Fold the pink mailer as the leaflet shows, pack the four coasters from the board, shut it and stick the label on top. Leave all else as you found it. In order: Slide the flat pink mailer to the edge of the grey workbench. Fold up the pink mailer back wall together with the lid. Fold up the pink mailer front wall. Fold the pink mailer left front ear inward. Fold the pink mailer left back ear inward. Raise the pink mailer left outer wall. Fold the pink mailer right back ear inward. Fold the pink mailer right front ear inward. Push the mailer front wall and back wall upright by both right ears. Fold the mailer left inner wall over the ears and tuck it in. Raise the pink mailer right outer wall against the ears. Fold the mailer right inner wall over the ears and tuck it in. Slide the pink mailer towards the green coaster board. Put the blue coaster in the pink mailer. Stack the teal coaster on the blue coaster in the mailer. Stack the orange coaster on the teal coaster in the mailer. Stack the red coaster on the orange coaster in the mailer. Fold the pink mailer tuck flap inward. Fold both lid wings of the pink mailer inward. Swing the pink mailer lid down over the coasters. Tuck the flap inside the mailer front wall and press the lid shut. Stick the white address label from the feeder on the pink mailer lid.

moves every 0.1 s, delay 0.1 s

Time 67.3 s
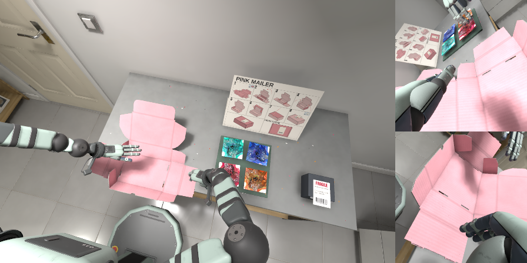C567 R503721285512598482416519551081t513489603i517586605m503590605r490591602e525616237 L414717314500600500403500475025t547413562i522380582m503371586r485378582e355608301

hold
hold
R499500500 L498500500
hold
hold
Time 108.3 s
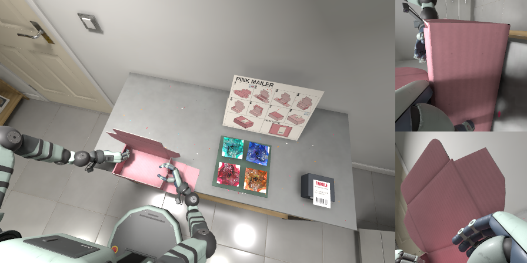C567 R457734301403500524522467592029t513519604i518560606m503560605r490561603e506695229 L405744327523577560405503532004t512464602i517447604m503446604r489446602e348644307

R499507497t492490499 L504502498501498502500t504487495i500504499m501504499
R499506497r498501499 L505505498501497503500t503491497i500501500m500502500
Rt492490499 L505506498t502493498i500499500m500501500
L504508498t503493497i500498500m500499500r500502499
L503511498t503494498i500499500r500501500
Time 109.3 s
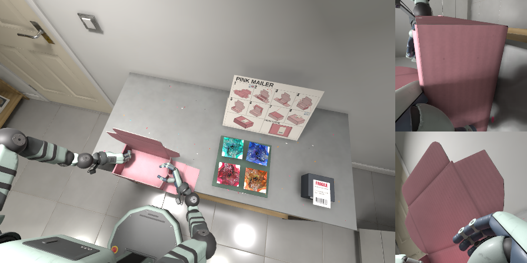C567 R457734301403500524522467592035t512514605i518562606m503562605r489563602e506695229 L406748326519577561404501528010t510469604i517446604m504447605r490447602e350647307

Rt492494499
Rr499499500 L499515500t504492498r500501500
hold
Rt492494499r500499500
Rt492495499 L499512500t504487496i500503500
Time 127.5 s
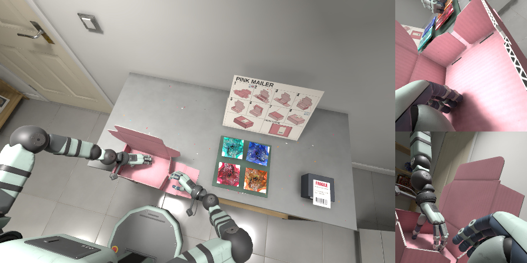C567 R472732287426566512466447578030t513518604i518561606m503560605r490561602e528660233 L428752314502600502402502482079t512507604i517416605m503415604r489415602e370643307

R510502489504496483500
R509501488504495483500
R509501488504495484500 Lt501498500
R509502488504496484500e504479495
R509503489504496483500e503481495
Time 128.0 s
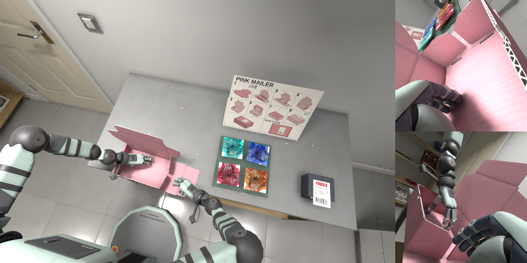C567 R479734281449585514445456571030t513518604i518561606m503560605r490561602e531647232 L428752314502600502402502482078t513507604i517416605m504415605r489415602e370643307

R508503489504495483500 Lm500500502
R508502489503496484500 Lt501497501
R505501493502498490500
hold
Lt501497501
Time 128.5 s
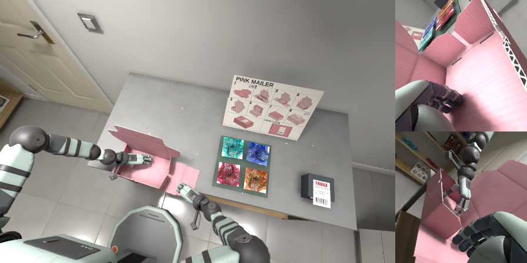C567 R484736276470594516431467565030t513518604i518561606m503560605r490561602e532638230 L428752314502600502402502482078t513506604i517416605m504415605r489415602e370643307

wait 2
Lm499500502
R498500502
hold
Lt501497501
hold
Lm499500501
hold
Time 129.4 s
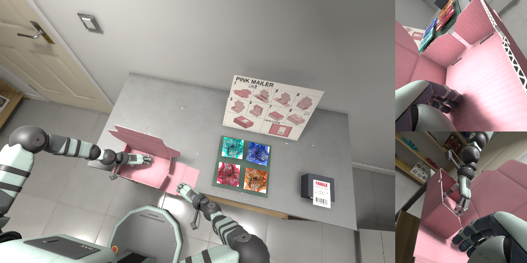C567 R483736276470594516432467565030t513518604i518561606m503560605r490561602e532638230 L428752314503600502402503482078t512506605i517416605m503415606r489415602e370643307

Rt504502501i500504500m500501500
R499500501t524513498i501519499m500511503r500504501 Lm500500501
Rt540530488i503537493m500533502r498521502
Rt538545473i504550479m500549493r497539496
Rt516551464m500549482r496548484 L495510498t501497500
Rt495542469i502518487r497537480
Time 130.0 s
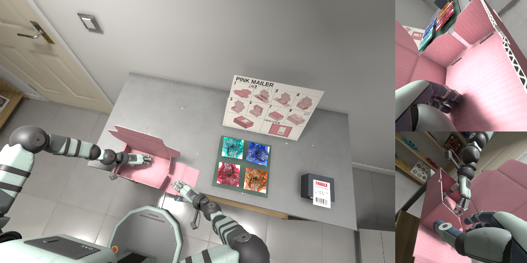C567 R483736276470594516432467565039t558554587i521607594m503603604r487592602e532638230 L428752314502600502402503482078t513506605i517416605m503415605r489415602e370643307

Rt488525481i501507493
Rt492510493i501505495m500508492r500508492
Rt494503500r500504496 Lt501496501
R503506504500496498500t497501500m500504496r500502498
R509518512500489494500
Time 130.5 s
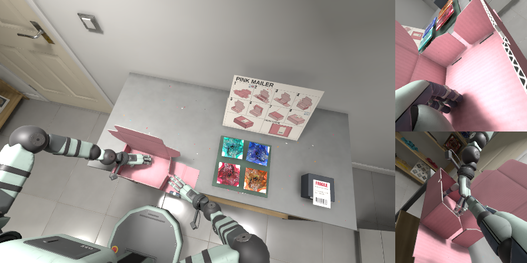C567 R484737277471594516430468563025t547587563i523621581m503628586r485622582e532638232 L428752314502600502402502482078t512506604i517416605m503415605r489415602e370643307

R511525519500485491500
R509526522500483491500 Lm500501501
R500522522500484492500
R486516521499486494500
R475510518499489496500 Lt501495502
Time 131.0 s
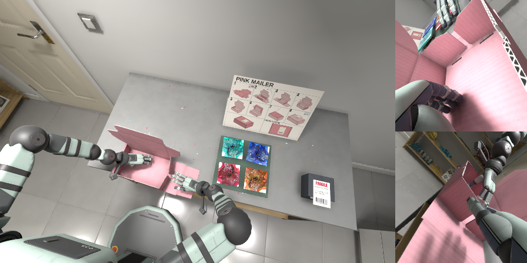C567 R487748287481598509412479542025t547587562i523621581m503629586r485622582e525644246 L428752314502600502402502482079t513507604i517416605m503415605r489415602e370643307

R471504513
R482501504501501501500m501500500
R502501491502506503500
R516502482503509505500
R521503479503509506500
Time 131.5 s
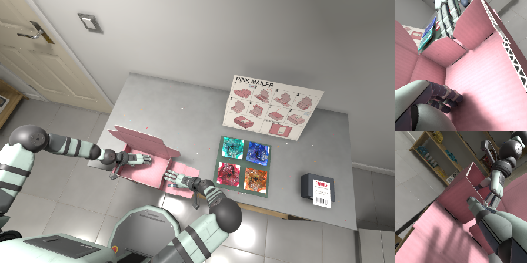C567 R480750289480597510411478541025t547587562i523621582m503629586r485622582e520647252 L428752314502600502402502482078t513506605i517416605m503415605r489415602e370643307

R516503475503510507500
R507503470504512507500
R501503466505514507500m504501500e516515462
R498503465506515506500m504501499e513516463 Lm500501502
R498505464505514506500e507519469
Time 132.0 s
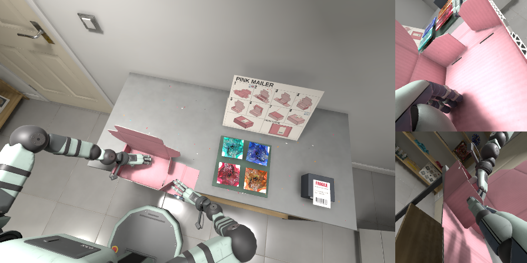C567 R486752272471592525430462560025t547587562i523621582m498628587r485622582e530655231 L428752314502600502402502482078t512506605i517416605m504415605r489415602e370643307

R498510463505513505500m507502498e503523470
R502517464504511503500m503501499e498529474
R506527464502508501500m501500500 Lt502496500
R508533472500506500500 Lm499502501
R508536484499505499500
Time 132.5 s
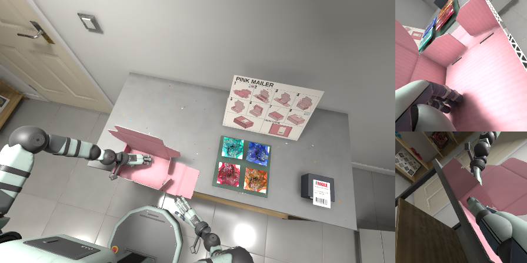C567 R487762255472589535443455569025t547587562i523621582m504629585r485622582e529667220 L427752314502600502402502482078t512506604i517416605m504415605r489415602e370643307

R507529499498505499500m499500500
R506516514498504499500
R504506524499503499500
R503501528499502499500 Lt502495502
R501494522499501498500
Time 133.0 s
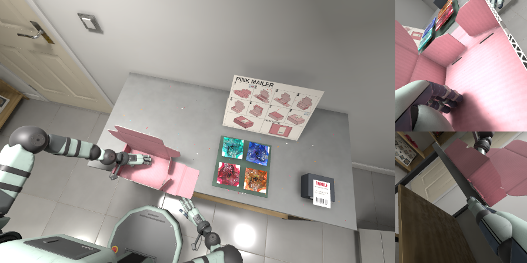C567 R491772259475590535448457574025t547587562i523621582m503629585r485622582e524678220 L428752314502600502402502482079t512507604i517416605m503415605r489415602e370643307

R500484512498499498500
R498476505498497498500
R497472506498496499500 Lm499502502
R496470509497494499500e513466503 Lt502495501
R495468514497491498500e512461503 Lm500502502
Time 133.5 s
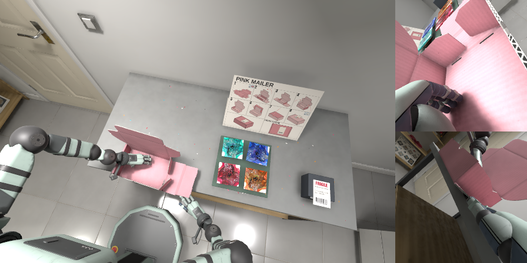C567 R491762265477592530444462573025t547587562i523620583m503629586r485621582e529667224 L428752314502600502402502482078t512506604i517416605m503415605r489415602e370643307

R492465521498488498500i499501499
R488462528498485498500m501503497
R484464532499483500500i501507493m502506493
R486475530500482501500i501505494m502506493 Lt503494502m501500502
R488483528501482502500i501502497 Lm501500502
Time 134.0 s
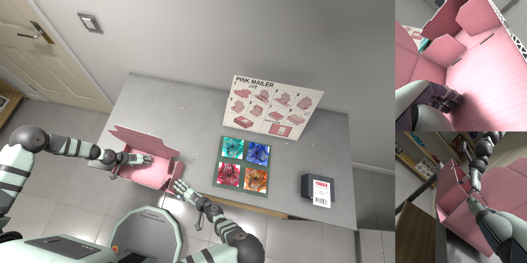C567 R486744278473594520424466555024t547587562i522620582m503628586r485622582e531645233 L427752315502600502402503482077t513506605i517416605m503416605r489415602e370643307

R489488528501482502500
R488491527501482502500 Lm501500502
R487493526501483503500m500499501
R490496519501487503500i500500501m500499502 Lt502496501m501500501
R495499508
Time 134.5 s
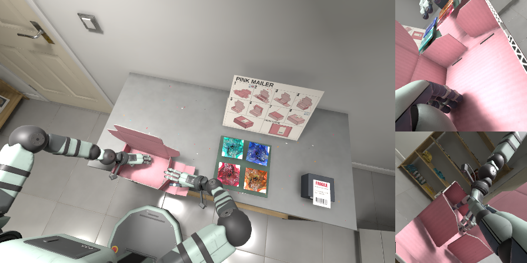C567 R480739291464593512413462530026t547587562i523621581m504630584r485622582e525645245 L427752315503600502402503482076t513505605i517416605m503416606r489415602e370643307

Lm501499501
R500500499500500500500i500500499m499500500 Lt502496500
Rm500501499
Ri500501498
Ri500501499 Lm502499501
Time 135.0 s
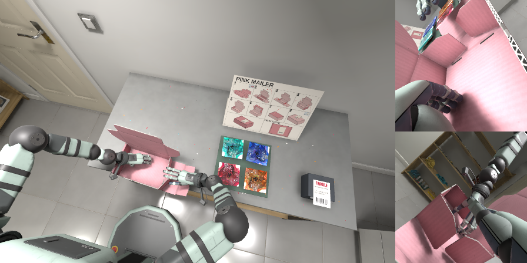C567 R480739292463592511412461528025t547587562i522620583m504630585r485622582e524647247 L427752315502600502402502482077t513506604i517416605m503416605r489415602e370643307

Ri500502498 Lt502496501
Ri500501498
Ri500502498
Ri500500499
hold
